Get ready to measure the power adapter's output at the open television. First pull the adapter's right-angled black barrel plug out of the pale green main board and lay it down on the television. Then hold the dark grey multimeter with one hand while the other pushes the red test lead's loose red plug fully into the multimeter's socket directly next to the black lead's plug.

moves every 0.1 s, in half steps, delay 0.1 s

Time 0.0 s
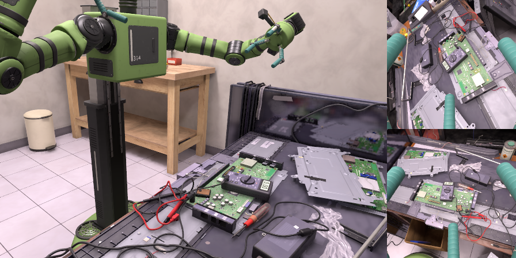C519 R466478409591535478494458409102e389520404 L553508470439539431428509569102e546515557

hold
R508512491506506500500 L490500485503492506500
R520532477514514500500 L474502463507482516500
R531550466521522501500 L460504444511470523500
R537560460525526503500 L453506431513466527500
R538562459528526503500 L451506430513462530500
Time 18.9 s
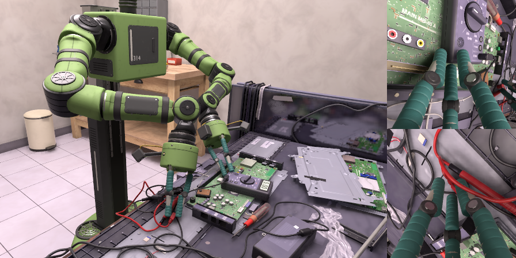C519 R490589376491585448442538572018e426533406 L527586421531561427524421444015e529536528

R496508499
hold
hold
hold
hold
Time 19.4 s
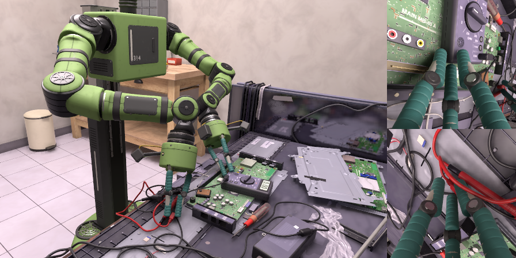C519 R490589376491585447442538572018e426533406 L527586421531561427523421444015e529536528

R501506496504502510500
R504504493509502517494
R507504493511502525500
R510504493511502525500
R508506494513502527500
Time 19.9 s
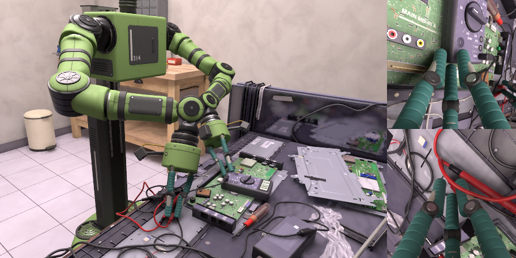C519 R490589375484585451440532574014e430532406 L527586421531561427523421444015e529536528

R507504496511502525500
R506502497509502517500
hold
hold
hold
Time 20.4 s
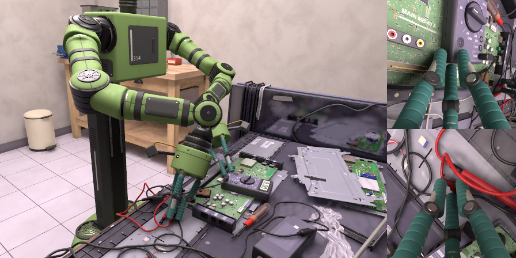C519 R492590375470585457438517577014e440531409 L527586421531561427524421444015e529536528

hold
hold
R500502497
R500504497
hold
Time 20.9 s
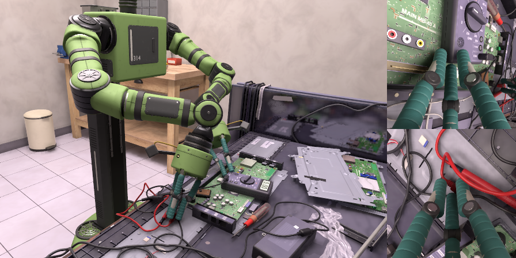C519 R492589375470585457438517577014e440531409 L527586421531561427523421444015e529536528

hold
hold
R501502499
hold
R501504499
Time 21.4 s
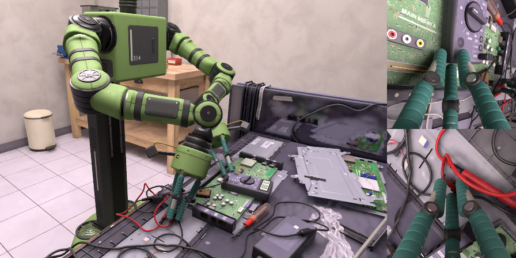C519 R492590375470585457438517577014e440531409 L527586421531561427523421444015e529536528

R501504499500500500486
hold
hold
hold
hold
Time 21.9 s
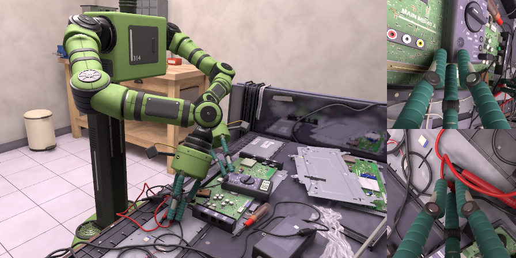C519 R492590375470585457438517577012e440532409 L527586421531561427523421444015e529536528

R501494499
R501486499
R503474500e503484491
R506468503e506474489
R510462504e507470490
R511462506
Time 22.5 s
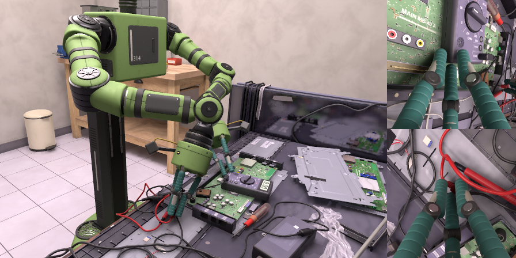C519 R492587375471585457438517576012e440530408 L527586421531561427523421444015e529536528

R509472503
hold
R503496500
hold
hold
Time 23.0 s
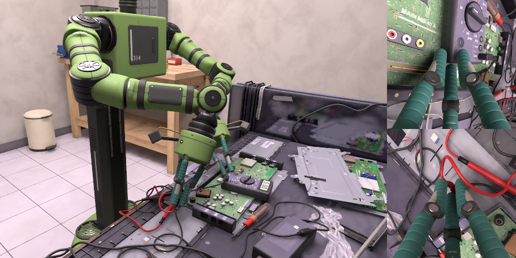C519 R493581376470585457438517577012e441526407 L527586421531561427523421444015e529536528

hold
R510498504499484499500
R520494511499470496500
R527492518499456493500
R528490520499452490500
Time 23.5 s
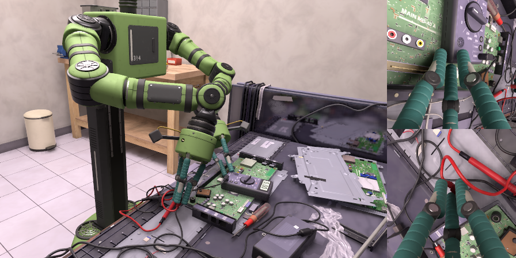C519 R495581377476585454431518570012e440526407 L527586421531561427523421444015e529536528

R528490520499452490500
R528492520499452490500
R528492520500454492500
R528492520500456492500
R528492520500456492500
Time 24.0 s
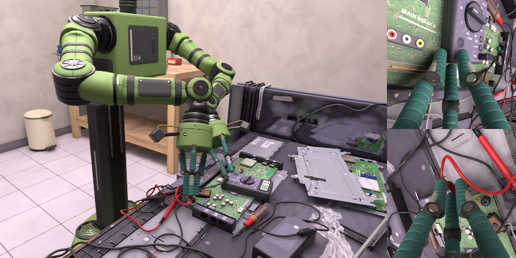C519 R501578381499586449413524542012e433525404 L527586421531561427523421444015e529536528

R528492520499454490500
R530492521499452490500
R530490521499452490500
R531490522499452490500
R530490521499452490500
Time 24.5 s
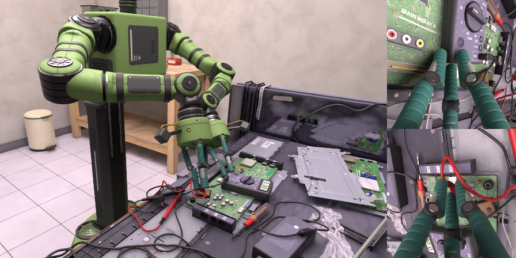C519 R507576385519585450406530514012e427524402 L527586421531561427523421444015e529536528

R530490524499452490500
R528490522499452490500
R530490524499452490500
R528490522499452490500
R528492522500454492500
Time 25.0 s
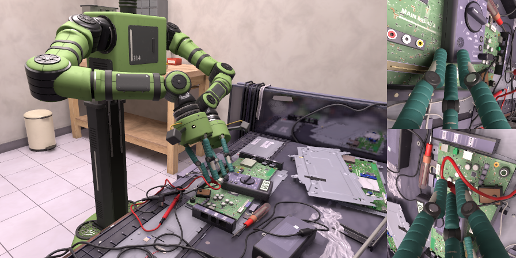C519 R513574391543581461410537478012e421523401 L527586421531561427523421444015e529536528

R528494522500454492500e483488494
R533498527500456492500e490490496
R536502529499456490500
R540508534499456490500
R544514538499456490500
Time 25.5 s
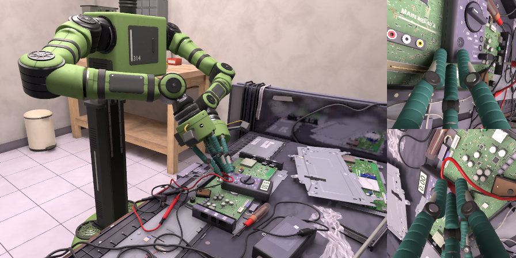C519 R520573396558578477424542450012e418521400 L527586421531561427523421444015e529536528

R548520542500458492500
R548522542500462492500
R534518531500472494500
hold
R506504506
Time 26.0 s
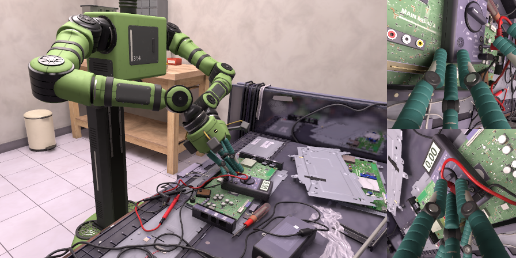C519 R529577404566575493442545432012e422524401 L527586421531561427524421444015e529536528

hold
hold
hold
R500506500492496503500
R497512500484492507500
R499518501
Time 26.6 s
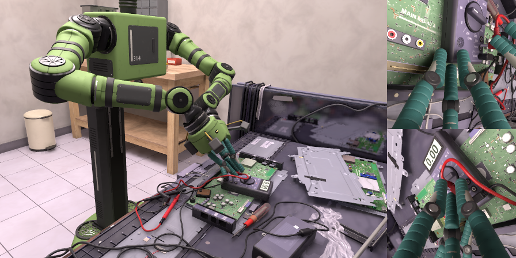C519 R529577404566575494444545430012e422524401 L527586421531561427523421444015e529536528

R500518500492496506500
R499520499
R499518499
R500512500500500500500
R500508500
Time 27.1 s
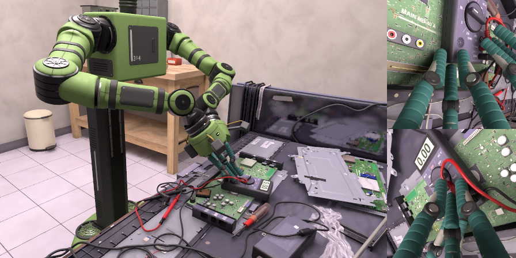C519 R529580404564576491445538426012e424525402 L527586421531561427523421444015e529536528

hold
hold
hold
hold
R501502499
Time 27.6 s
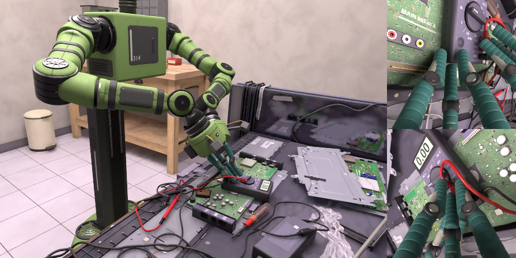C519 R528580405564576491445538426012e424525402 L527586421531561427523421444015e529536528

R501498499
hold
hold
hold
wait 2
R501500499500500500510
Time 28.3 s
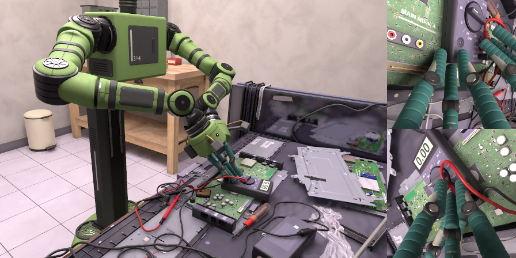C519 R528580404564576491445538426012e424525402 L527586420531561427524421444015e529536528

R501500499500500500508
hold
R500504500
R500502500
R497492500
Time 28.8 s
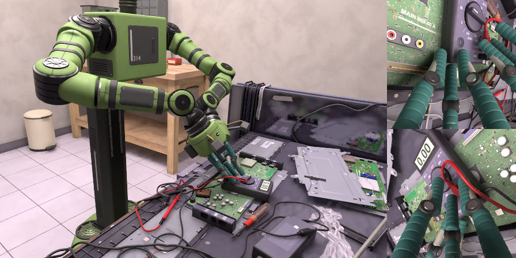C519 R529580404564576491445538426020e424525402 L527586420531561427523421444015e529536528

R494480500500500500506 L501506501501500501517
R489464497e484476490 L501504501
R479452496500500500514 L501496501
R463438492 L494482511
R450428490500500500513 L487468524500500500506
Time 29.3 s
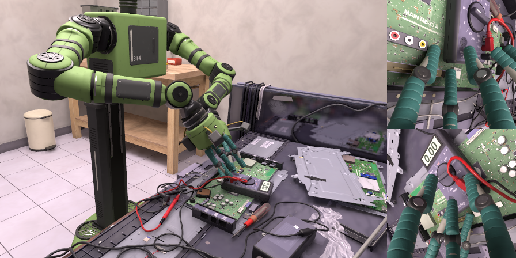C519 R526574404564576491445538426038e422522401 L528586421531562427524421443032e529536528

R445420488 L482452538
R443420489500500500512 L481444548500498500512e521498541
R446422489 L476432555
R450428490 L472424562500500500512
R465448493 L471418567
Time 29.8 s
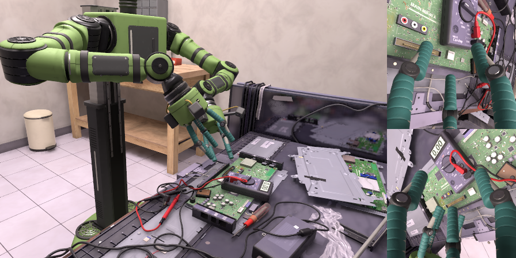C519 R515558402564576491444538426059e410514398 L524576430531562428524421443053e533535534

L474422564
L480444545
L492470523
hold
hold
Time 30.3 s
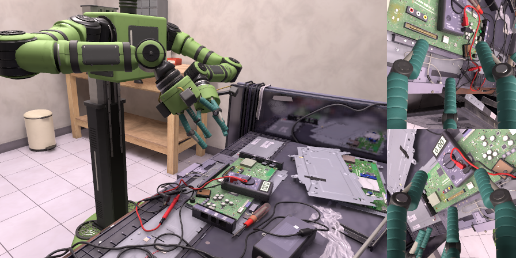C519 R512553401564576491445538426059e406511398 L519563440531561427524421443060e538531541

hold
R500500500
hold
hold
R500500500
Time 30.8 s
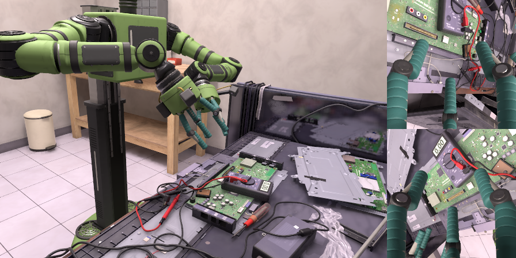C519 R512553401564576491445538426059e406511398 L519563440531562427524421443060e538531541

hold
R499498501
hold
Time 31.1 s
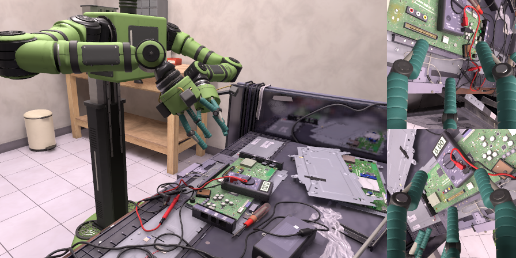C519 R512553401564576491445538426059e406511398 L519563440531562427524421443060e538531541

hold
hold
hold
hold
hold
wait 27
done
